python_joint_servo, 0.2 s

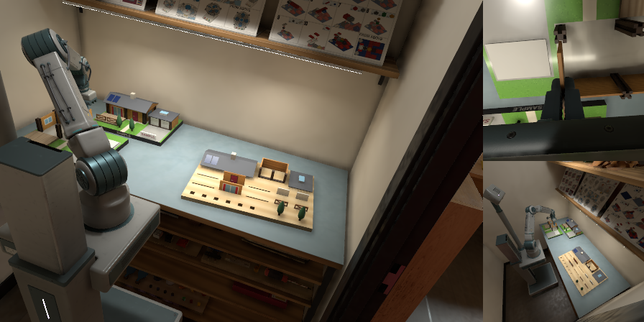R joints -68 43 -36 87 27 56 24, 478 402 136, 5 0 -100, -3 100 0, 3. Torso joints 546. Base. Camera -572 -520 854, 82 17 -55, 29 -94 15
arm.servo_j([-1.183, 0.751, -0.622, 1.526, 0.463, 0.977, 0.417])
arm.gripper.move(0.003)
torso.move(0.546)
base.move(0.000, 0.000, 0.000)

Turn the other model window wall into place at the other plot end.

arm.servo_j([-1.185, 0.749, -0.621, 1.532, 0.463, 0.972, 0.417])
arm.gripper.move(0.000)
